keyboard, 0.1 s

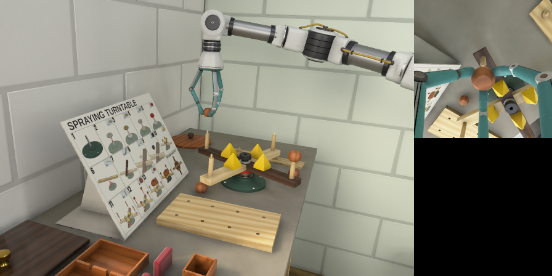R 18 266 1126, 0 100 0, 98 0 -21, 31, tips 0 -21 199, 19 11 199, -19 12 199. Base. Camera 1270, 2 30 95, 100 -5 0

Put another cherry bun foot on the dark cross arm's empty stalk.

> f12 s1 x15
